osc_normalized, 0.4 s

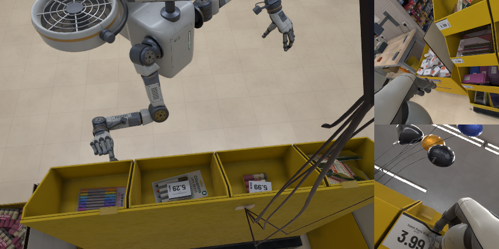R 228 -537 357, 89 -42 -19, 15 -12 98, 0, tips 16 44 123, 17 54 124, 7 43 66, -10 40 59, -21 39 53. L 384 307 450, 0 0 -100, -100 1 0, 96, tips 15 12 123, 21 -106 124, 4 -106 125, -13 -107 122, -28 -104 102. Camera 708 -672 1323, -33 39 -86, 75 66 1

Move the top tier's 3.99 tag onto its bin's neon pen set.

[-0.019, 0.037, 0.032, 0.000, 0.000, 0.000, 0.99, 0.000, 0.000, 0.000, 0.000, 0.000, 0.000, 0.000, 0.007, -0.012, 0.001, 0.007, -0.012, -0.003, 0.007, -0.008, 0.000, 0.000, 0.000, 0.000, 0.000, 0.000, -1.00, 0.000, 0.000, 0.000, 0.000, 0.000, 0.000, 0.000, 0.000, 0.000, 0.000, 0.000, 0.000, 0.000, 0.000, 0.000]
